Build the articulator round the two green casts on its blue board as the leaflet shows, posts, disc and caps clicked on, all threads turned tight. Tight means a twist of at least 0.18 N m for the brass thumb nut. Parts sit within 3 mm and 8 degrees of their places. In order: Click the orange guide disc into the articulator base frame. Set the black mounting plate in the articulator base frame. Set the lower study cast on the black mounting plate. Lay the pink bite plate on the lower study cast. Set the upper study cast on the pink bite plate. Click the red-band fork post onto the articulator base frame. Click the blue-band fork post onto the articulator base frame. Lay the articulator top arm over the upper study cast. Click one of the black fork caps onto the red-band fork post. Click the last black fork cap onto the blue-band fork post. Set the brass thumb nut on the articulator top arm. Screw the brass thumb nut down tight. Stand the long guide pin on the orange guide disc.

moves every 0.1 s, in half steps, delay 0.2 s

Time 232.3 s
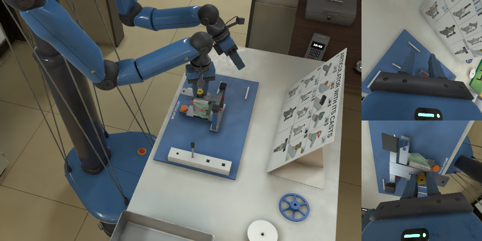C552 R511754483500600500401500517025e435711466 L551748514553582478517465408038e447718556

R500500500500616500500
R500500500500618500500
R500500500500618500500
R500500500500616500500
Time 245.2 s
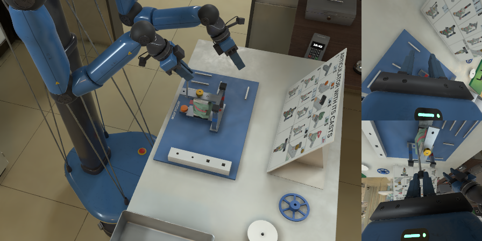C552 R501724481560580508486501599012e400718458 L551748514553582478517465408038e447718556

R495516515502494499500
hold
R500500500
hold
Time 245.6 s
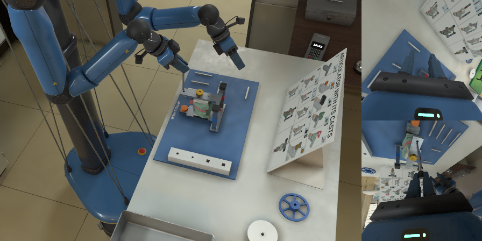C552 R499727488560579514477500597012e398718457 L551748513553582478517465408038e447718556

hold
R498500501499500498500
R498502501500500496500
R498506501
R497510499
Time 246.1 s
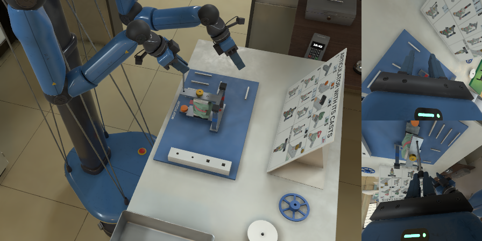C552 R499727488561578514478500597012e396718457 L551748514553582478517465408038e447718556

R499512498
R500510500
R501510502
R500510500
